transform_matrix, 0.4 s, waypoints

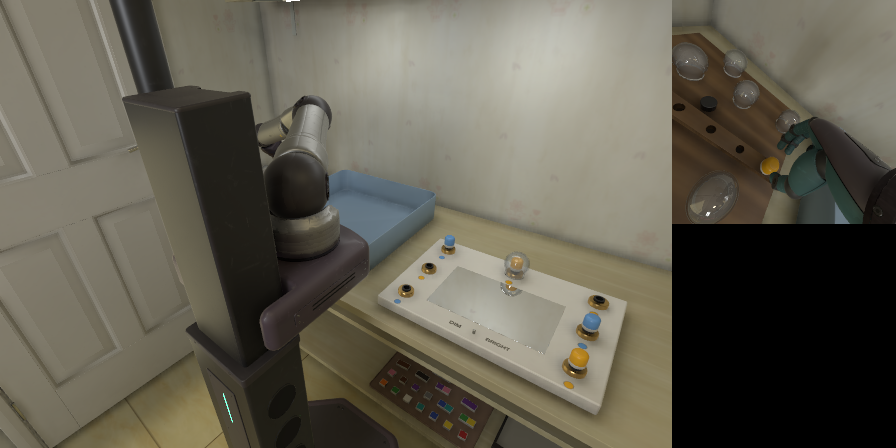R 527 565 80, 0 0 -100, 100 6 0, 35, tips 15 22 124, 24 72 125, 6 72 125, -10 40 66, -21 39 60. Base. Camera -309 -426 606, 64 59 -49, 65 -75 -5
matrix: -0.063 0.998 -0.001 0.527 0.998 0.063 -0.003 0.565 -0.003 -0.001 -1.000 0.080; gripper: 0.035; thumb: 0.015 0.022 0.124; index: 0.024 0.072 0.125; middle: 0.006 0.072 0.125; ring: -0.010 0.040 0.066; little: -0.021 0.039 0.060
base: 0.000 0.000 0.000

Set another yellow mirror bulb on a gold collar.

matrix: -0.063 0.998 -0.001 0.527 0.998 0.063 -0.003 0.565 -0.003 -0.001 -1.000 0.049; gripper: 0.036
